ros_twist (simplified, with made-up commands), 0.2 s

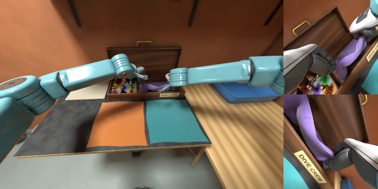R 641 -214 59, 23 -36 -91, 97 8 21, 0, tips 16 41 122, 21 55 125, 4 57 124. L 638 -31 97, 15 -20 -97, -93 30 -21, 0, tips 15 -43 122, 21 -55 125, 5 -53 123. Base. Head -3 43. Camera 185 -4 426, 73 -4 -68, -5 -100 0

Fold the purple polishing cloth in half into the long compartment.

right_twist: {linear: {x: 0.007, y: 0.000, z: 0.002}, angular: {x: 0.02, y: -0.02, z: 0.00}}
right_gripper: {position: 0.000}
right_thumb: {thumb_x: 0.000, thumb_y: 0.000, thumb_z: 0.000}
right_index: {index_x: 0.000, index_y: 0.000, index_z: 0.000}
right_middle: {middle_x: 0.000, middle_y: 0.000, middle_z: 0.000}
left_twist: {linear: {x: 0.010, y: -0.001, z: 0.000}, angular: {x: 0.00, y: -0.02, z: 0.00}}
left_gripper: {position: 0.000}
left_thumb: {thumb_x: 0.000, thumb_y: 0.000, thumb_z: 0.000}
left_index: {index_x: 0.000, index_y: 0.000, index_z: 0.000}
left_middle: {middle_x: 0.000, middle_y: 0.000, middle_z: 0.000}
cmd_vel: {linear: {x: 0.000, y: 0.000}, angular: {z: 0.00}}
head: {pan: 0.00, tilt: 0.00}
